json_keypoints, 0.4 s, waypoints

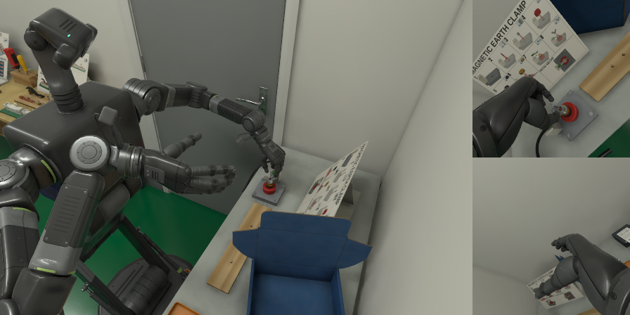R 424 -16 565, 40 90 -13, 90 -42 -14, 96, tips 15 -12 123, 21 106 124, 4 106 125, -13 107 122, -28 104 102. L 407 430 121, 1 3 -100, -97 25 0, 13, tips 15 -27 124, 15 -67 125, 6 -43 74, -10 -41 66, -22 -39 60. Base. Camera 678 -413 962, -34 67 -66, 89 45 0
{"right": {"points": [375.0, -124.9, 580.7, 371.6, 8.1, 572.4, 475.6, -40.8, 556.7], "thumb": [14.9, -12.1, 123.1], "index": [21.1, 105.6, 124.2], "middle": [3.9, 106.3, 125.3], "ring": [-12.5, 106.7, 121.6], "little": [-28.1, 104.3, 102.2]}, "left": {"points": [406.0, 426.5, 241.3, 390.6, 434.0, 121.4, 422.9, 425.5, 121.3], "thumb": [15.1, -26.6, 124.1], "index": [15.0, -66.8, 125.3], "middle": [6.5, -43.1, 73.6], "ring": [-9.5, -40.6, 66.3], "little": [-21.5, -39.0, 59.6]}, "base": [0.0, 0.0, 0.000]}

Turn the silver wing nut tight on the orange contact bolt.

{"right": {"points": [374.3, -124.5, 581.2, 370.9, 8.4, 572.9, 474.9, -40.4, 557.2], "thumb": [14.9, -12.0, 123.1]}, "left": {"points": [403.3, 435.7, 241.3, 393.2, 421.5, 121.4, 419.2, 442.2, 121.4], "thumb": [15.2, -27.4, 124.8], "index": [15.0, -66.1, 125.9], "middle": [6.4, -43.2, 73.8], "little": [-21.4, -38.8, 59.7]}}
